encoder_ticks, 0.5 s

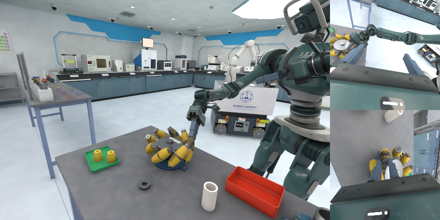R joints 57 -6 -52 49 -123 53 74, 611 144 116, 32 64 -70, 49 53 70, 19. L joints 19 32 21 139 -86 94 -7, 357 182 369, 43 -82 -39, -87 -49 8, 110. Torso joints 491. Base. Camera 772 739 424, -6 -95 -31, -100 6 3
2691,1974,1461,2607,654,2646,2889,19,2268,2411,2287,3626,1068,3113,1971,110,491,0,0,2048

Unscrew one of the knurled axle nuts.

2733,2004,1356,2607,750,2600,2191,9,2268,2411,2287,3626,1068,3113,1971,110,491,0,0,2048
